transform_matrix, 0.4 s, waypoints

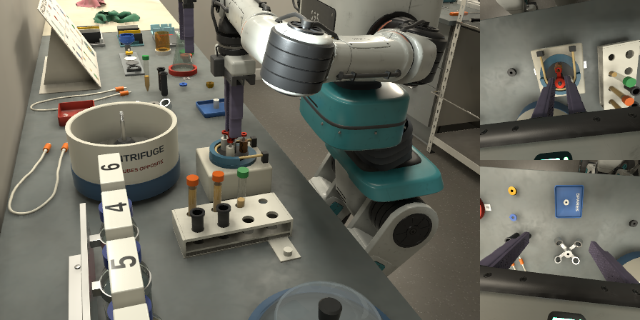R 391 -347 206, 0 0 -100, 0 100 0, 128. L 343 91 135, 0 -1 -100, -9 100 -1, 21. Base. Camera 523 985 563, -19 -86 -48, -98 20 2
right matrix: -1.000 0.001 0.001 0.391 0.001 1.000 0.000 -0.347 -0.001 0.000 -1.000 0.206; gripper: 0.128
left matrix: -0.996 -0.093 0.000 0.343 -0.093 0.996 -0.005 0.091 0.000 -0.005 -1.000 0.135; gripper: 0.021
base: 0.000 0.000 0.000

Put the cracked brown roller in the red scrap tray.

right gripper: 0.088
left matrix: -0.996 -0.093 0.000 0.342 -0.093 0.996 -0.004 0.114 0.001 -0.004 -1.000 0.182; gripper: 0.010
